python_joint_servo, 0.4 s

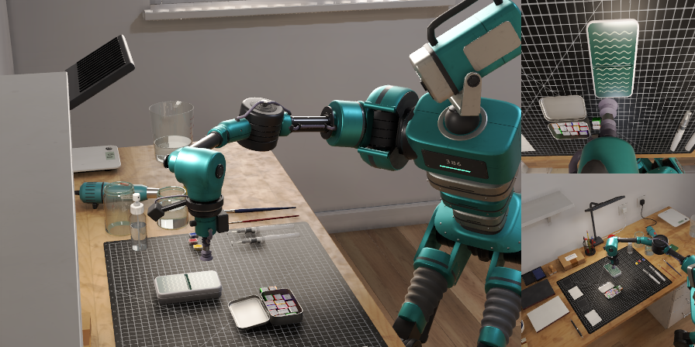R joints 138 40 -108 46 -76 90 38, 603 -308 78, 0 0 -100, -55 -83 0, 40. Torso joints 255. Camera 1736 526 823, -78 -49 -38, -53 85 0
arm.servo_j([2.409, 0.694, -1.880, 0.804, -1.331, 1.566, 0.669])
arm.gripper.move(0.040)
torso.move(0.255)

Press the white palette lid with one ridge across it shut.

arm.servo_j([2.462, 0.708, -1.870, 0.874, -1.334, 1.613, 0.725])
